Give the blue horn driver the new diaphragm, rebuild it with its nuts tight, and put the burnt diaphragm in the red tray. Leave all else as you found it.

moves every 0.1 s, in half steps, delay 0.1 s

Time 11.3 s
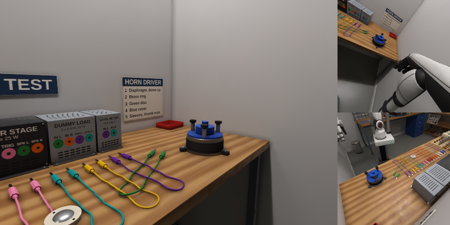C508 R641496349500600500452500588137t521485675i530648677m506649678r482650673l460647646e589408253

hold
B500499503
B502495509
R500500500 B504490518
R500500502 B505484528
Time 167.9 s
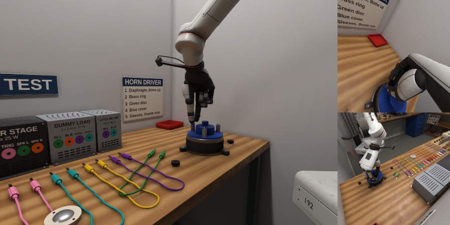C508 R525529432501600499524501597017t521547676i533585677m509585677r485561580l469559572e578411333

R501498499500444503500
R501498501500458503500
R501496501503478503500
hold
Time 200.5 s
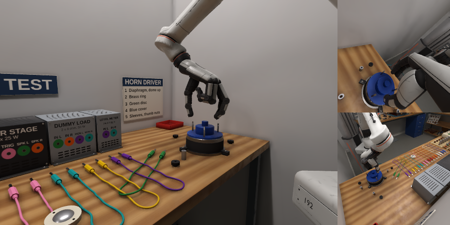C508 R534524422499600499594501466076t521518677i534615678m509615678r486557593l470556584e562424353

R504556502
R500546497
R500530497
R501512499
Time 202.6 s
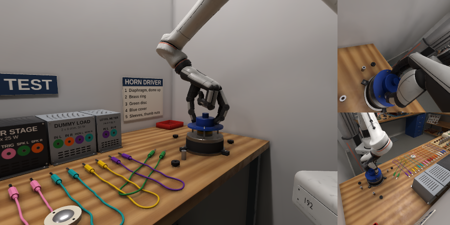C508 R535527424500600500594500467062t521526676i533609678m509609678r486558583l470558575e561426355

R479460509500496500500
R454468519500494500500r500502498l500501499
R424482528501490499500
R404496533501488499500
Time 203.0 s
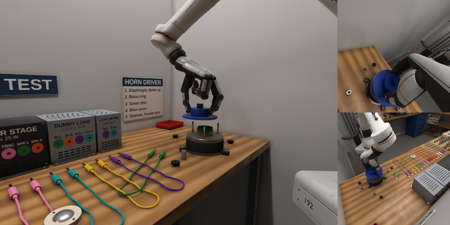C508 R528519427500600499595500469062t521526676i534608678m509609678r486560580l469560573e560427356

R394512531500484500500
R396526527501482501500
R405544521503482503500
R418562515503484503500
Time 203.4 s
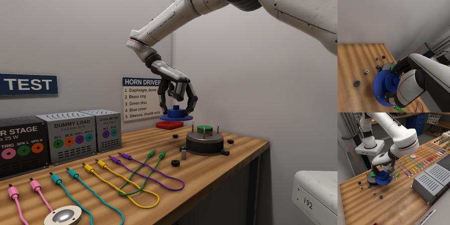C508 R508522433501600499598499479062t521526677i534608678m509609678r486560579l469560573e545442363

R437578510503486503500
R460582505501488504500
R480574502501490504500
R494560500
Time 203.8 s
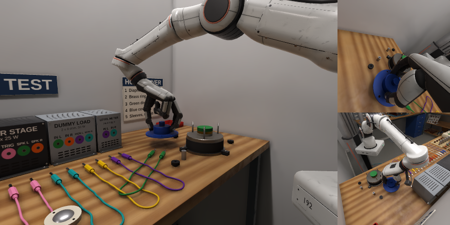C508 R493541435501600499600499490062t521526677i534608678m509609678r486560579l469560573e535458366

R500544497
R501526499
R501510499
hold
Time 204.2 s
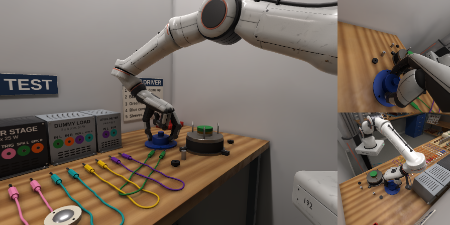C508 R492550435500600500600500492062t521526677i534608678m509609678r486560579l469560573e534461367

hold
R503498500500498500500t502524495i498488498m499488497r500501500
Rt501508499i499496499m500496499
Rt500499500i500501500m500501500r500499500
R503496497t500499500r500499500
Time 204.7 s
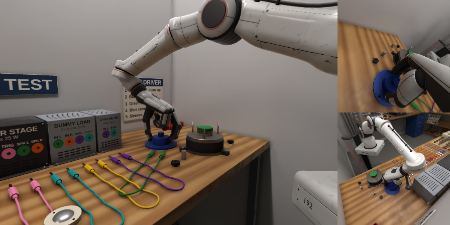C508 R493550436500600500600500493062t521526676i534608678m509609678r486561580l469560573e534461367

R503484497t500499500i500502500m500502500
R500468497t500499500i500502500m500502500
R500454497t500495500i500505500m500505500r500500502l500499502
R501452499i500503500r500499502l500500504
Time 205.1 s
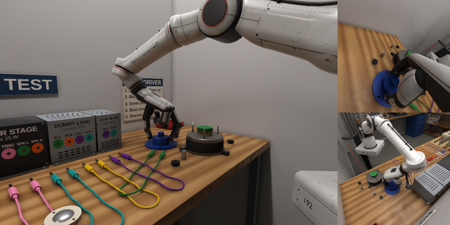C508 R493548436500600500600500493067t521523677i534611678m509612678r486560580l469560573e534459366

R501462499m500501500r500498508l500498505
R501474499t500499500r500499506l501497508
R503486497r500499504l502497505
Rr500500503l501498504
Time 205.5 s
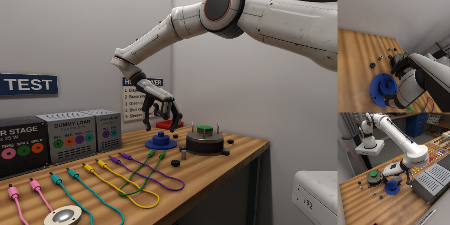C508 R492539436500600500600500493075t521518677i534614678m509615678r486558587l469557579e535457366

Rr500500503l500500502
R501498499r500500503l500500503
R501494499t501503500i500497500m500497500r500499504
R507474499500504500500t501504500i500498500m500498500
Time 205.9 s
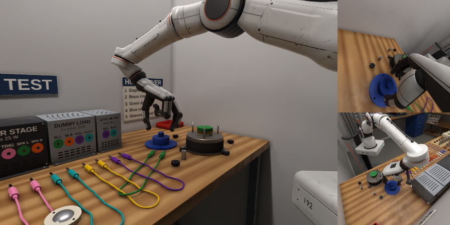C508 R493539436500600500600500493075t521518677i534614678m509614678r486558590l469556583e535457366

R518454496500506500500t501516498i499492499m500493498r499500499l501500498
R547438491500510500500t500501500i500499500m500499500r499500501l501500500
R575438484500514500500t500510499i499494500m500493499r500501499l501500498
R600452477500518500500t500494501i500502501m500501501r500500502l500500501
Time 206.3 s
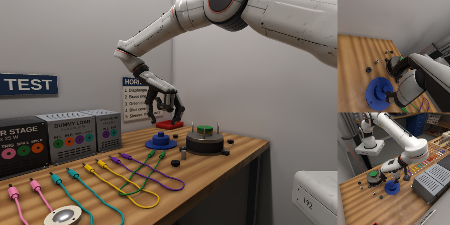C508 R495532435500600500599500489060t522528676i533608677m509609677r486557592l470556584e539451365

R613470471499520499500
R614484466499520499500
R606494463499518499500
R590506464497514497500
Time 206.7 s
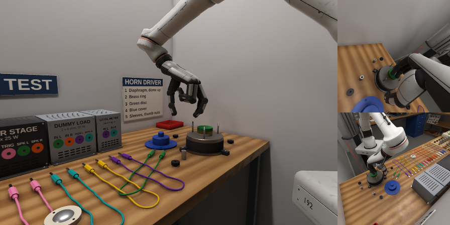C508 R517523430499600501597501476065t522524677i533610678m509609678r486557594l469556584e554432359

R570518469497510497500
R542536480499506496500
R519550491
R504546496
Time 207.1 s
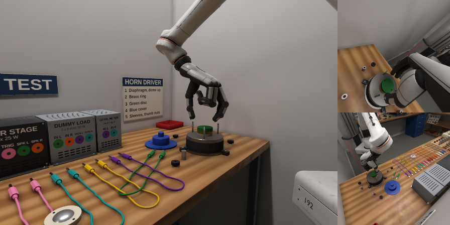C508 R535527423499600500594501467066t522523677i533610678m509610678r486557594l469556585e562425355

R501532499
R500514497
hold
R501498499
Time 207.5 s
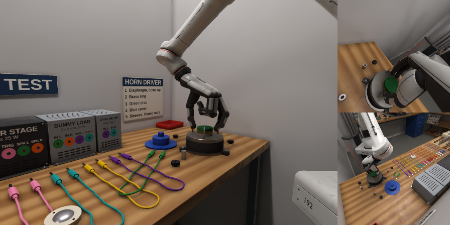C508 R535535423500600500594500467066t522523677i533610678m509610678r486557594l469556585e560427357

hold
Rt500504500i500496500m500497500
Rt500506500i500494500m500492500
Ri500494500m500495500
Rt500505500i500493500m500495500
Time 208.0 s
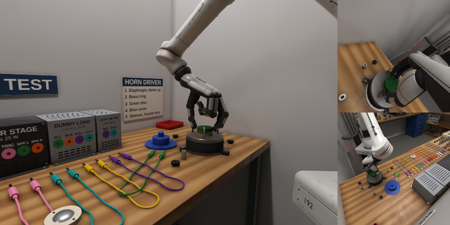C508 R535535423500600500594500467059t522526677i533607679m509606678r486557594l469556585e560427357

Rt500499500m500496500
Rt500503499i500498499m500498499r500500499
Rt500507499i500498499m500498499r500501496l501500497
Rt500511498i500497499m500497499r500500496l501501496
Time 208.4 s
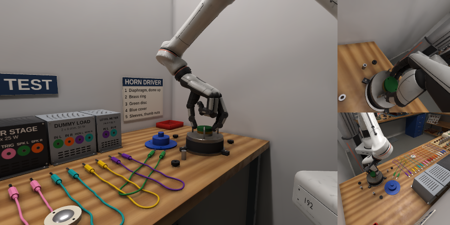C508 R535535423500600500594500467053t522528677i534602678m509603678r486557593l469556584e560427357

Rm500496499r500500496
Rt501510499i499494499m500494499r500500496l501501496
Rr500501496
Rr500501496l501501497
